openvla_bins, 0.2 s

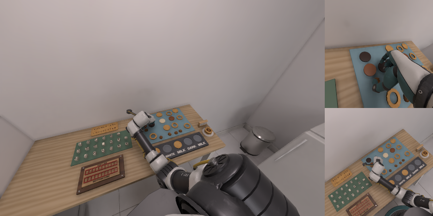R -123 123 808, -22 67 70, 42 -58 69, 39, tips 15 10 115, 15 84 116, 6 43 74, -10 40 66, -21 39 59. Base. Camera 661, 1 -76 -65

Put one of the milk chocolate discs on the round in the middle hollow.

115 125 136 128 128 128 102 128 128 128 128 128 128 128 128 128 128 128 128 128 128 128 128 128 128
